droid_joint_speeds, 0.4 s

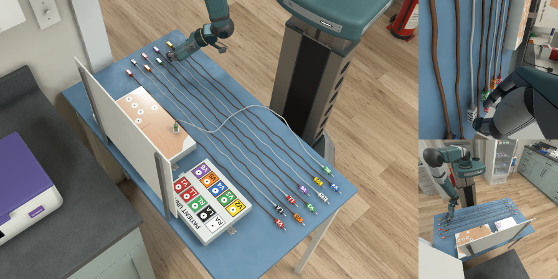R joints 48 72 122 -72 -68, 350 -366 29, -5 -79 -62, 100 -1 -6, 11, tips 15 29 124, 15 65 125, 7 43 74. Torso joints 839. Base. Camera 1148 493 1199, -42 -36 -83, -66 76 1

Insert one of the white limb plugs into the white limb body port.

[0.03, 0.10, -0.11, 0.01, 0.00, 0.99, 0.000, 0.008, 0.001, 0.001, -0.008, 0.001, 0.000, 0.000, 0.000, 0.000, 0.000, 0.000, 0.000]
